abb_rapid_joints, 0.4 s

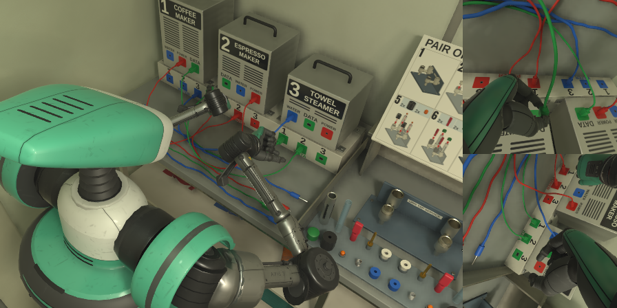R joints 57 33 -55 124 16 -94 -22, 512 -106 178, 61 -60 -52, 55 79 -27, 13, tips 15 28 124, 15 67 125, 7 44 74, -10 40 66, -21 39 60. L joints 51 19 -40 89 -10 -95 -101, 639 248 160, 69 73 1, -15 13 98, 2, tips 15 -35 125, 15 -59 126, 7 -45 63, -10 -43 56, -22 -42 51. Torso joints 291. Base. Camera -220 -468 983, 57 41 -71, 61 -79 4
T_ROB_R: MoveAbsJ [56.6,32.9,-55.2,124.1,15.6,-94.3,-21.8], vmax, fine, tool0;
T_ROB_R: g_MoveTo 12.7;
T_ROB_R: Set_thumb [15.0,27.5,124.4];
T_ROB_R: Set_index [15.0,66.6,125.1];
T_ROB_R: Set_middle [6.7,43.9,74.5];
T_ROB_R: Set_ring [-10.0,39.7,65.8];
T_ROB_R: Set_little [-21.2,39.0,60.1];
T_ROB_L: MoveAbsJ [50.7,18.6,-39.7,88.8,-9.6,-95.3,-101.2], vmax, fine, tool0;
T_ROB_L: g_MoveTo 2.1;
T_ROB_L: Set_thumb [14.7,-34.9,124.8];
T_ROB_L: Set_index [15.5,-59.2,126.0];
T_ROB_L: Set_middle [6.9,-45.0,62.8];
T_ROB_L: Set_ring [-9.9,-43.0,55.5];
T_ROB_L: Set_little [-22.0,-42.4,50.5];
Set_torso [290.7];
Set_base [0.0,0.0,0.0];

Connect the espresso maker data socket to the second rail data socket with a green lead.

T_ROB_R: g_MoveTo 13.0;
T_ROB_R: Set_thumb [15.0,27.2,125.2];
T_ROB_R: Set_index [15.0,67.0,125.0];
T_ROB_R: Set_middle [6.7,44.0,74.6];
T_ROB_R: Set_ring [-10.1,39.8,65.8];
T_ROB_R: Set_little [-20.9,39.0,59.9];
T_ROB_L: MoveAbsJ [55.3,16.9,-42.4,77.5,-6.9,-88.7,-109.1], vmax, fine, tool0;
T_ROB_L: g_MoveTo 0.0;
T_ROB_L: Set_thumb [16.7,-56.0,116.8];
T_ROB_L: Set_index [19.6,-37.4,117.1];
T_ROB_L: Set_middle [6.8,-45.0,62.8];
T_ROB_L: Set_ring [-10.1,-42.8,55.8];
T_ROB_L: Set_little [-21.4,-41.9,50.9];
Set_base [0.0,-0.2,0.0];
